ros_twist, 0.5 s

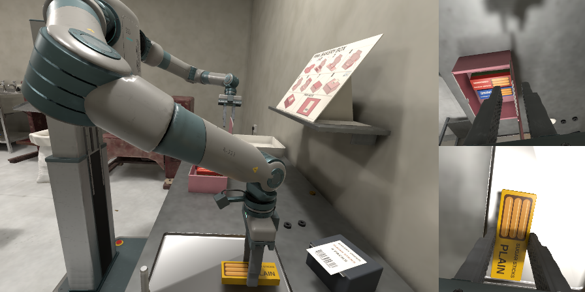R 541 -502 39, 0 0 -100, 3 100 0, 47. L 544 237 248, -4 -42 -91, 100 -6 -2, 30. Base. Camera 418 -889 461, 7 96 -28, 100 -6 6

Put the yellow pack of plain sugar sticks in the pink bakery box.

right_twist: {linear: {x: -0.044, y: 0.127, z: 0.158}, angular: {x: 0.00, y: 0.00, z: 0.00}}
right_gripper: {position: 0.043}
left_twist: {linear: {x: 0.000, y: 0.000, z: 0.000}, angular: {x: 0.00, y: 0.00, z: 0.00}}
left_gripper: {position: 0.030}
cmd_vel: {linear: {x: 0.000, y: 0.000}, angular: {z: 0.000}}
